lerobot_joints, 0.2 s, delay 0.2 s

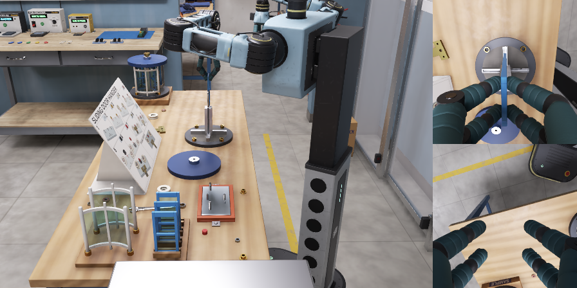R joints 100 92 -80 116 -81 106 100, 366 -410 322, 2 2 -100, -26 96 1, 40, tips 19 -28 131, 19 28 131, -19 28 131, -19 -29 131. L joints 97 10 -92 92 -83 89 -71, 416 -43 250, 1 1 -100, -89 -46 -1, 0, tips 19 7 131, 19 -9 131, -19 -8 131, -19 8 131. Torso joints 810. Base. Camera -458 1372 755, 46 -77 -44, -86 -51 -1
{"right_j1.pos": 99.9, "right_j2.pos": 92.0, "right_j3.pos": -80.2, "right_j4.pos": 116.4, "right_j5.pos": -81.1, "right_j6.pos": 106.4, "right_j7.pos": 100.4, "right_grip.pos": 36, "right_thumb_x.pos": 18.6, "right_thumb_y.pos": -27.9, "right_thumb_z.pos": 130.8, "right_index_x.pos": 18.6, "right_index_y.pos": 28.4, "right_index_z.pos": 130.6, "right_middle_x.pos": -18.6, "right_middle_y.pos": 28.2, "right_middle_z.pos": 130.9, "right_ring_x.pos": -18.6, "right_ring_y.pos": -28.7, "right_ring_z.pos": 131.0, "left_j1.pos": 97.3, "left_j2.pos": 9.8, "left_j3.pos": -91.8, "left_j4.pos": 92.1, "left_j5.pos": -83.4, "left_j6.pos": 89.4, "left_j7.pos": -70.7, "left_grip.pos": 0, "left_thumb_x.pos": 18.6, "left_thumb_y.pos": 7.0, "left_thumb_z.pos": 130.5, "left_index_x.pos": 18.6, "left_index_y.pos": -8.7, "left_index_z.pos": 130.8, "left_middle_x.pos": -18.6, "left_middle_y.pos": -8.0, "left_middle_z.pos": 130.9, "left_ring_x.pos": -18.6, "left_ring_y.pos": 7.7, "left_ring_z.pos": 130.5, "t1.pos": 810.4, "forward.pos": 0.0, "left.pos": 0.0, "turn_left.pos": 0.0}

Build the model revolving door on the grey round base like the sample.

{"right_j1.pos": 99.9, "right_j2.pos": 92.1, "right_j3.pos": -80.2, "right_j4.pos": 116.4, "right_j5.pos": -81.1, "right_j6.pos": 106.4, "right_j7.pos": 100.4, "right_grip.pos": 36, "right_thumb_x.pos": 18.7, "right_thumb_y.pos": -28.3, "right_thumb_z.pos": 131.0, "right_index_x.pos": 18.6, "right_index_y.pos": 29.2, "right_index_z.pos": 130.6, "right_middle_x.pos": -18.6, "right_middle_y.pos": 28.7, "right_middle_z.pos": 131.0, "right_ring_x.pos": -18.6, "right_ring_y.pos": -28.7, "right_ring_z.pos": 131.0, "left_j1.pos": 90.2, "left_j2.pos": 9.3, "left_j3.pos": -98.2, "left_j4.pos": 91.9, "left_j5.pos": -90.6, "left_j6.pos": 82.1, "left_j7.pos": -70.2, "left_grip.pos": 0, "left_thumb_x.pos": 18.6, "left_thumb_y.pos": -12.1, "left_thumb_z.pos": 120.5, "left_index_x.pos": 18.6, "left_index_y.pos": 21.5, "left_index_z.pos": 111.2, "left_middle_x.pos": -18.6, "left_middle_y.pos": 21.3, "left_middle_z.pos": 111.4, "left_ring_x.pos": -18.6, "left_ring_y.pos": -20.3, "left_ring_z.pos": 111.5, "t1.pos": 810.5, "forward.pos": -0.2, "left.pos": 0.1, "turn_left.pos": 0.0}
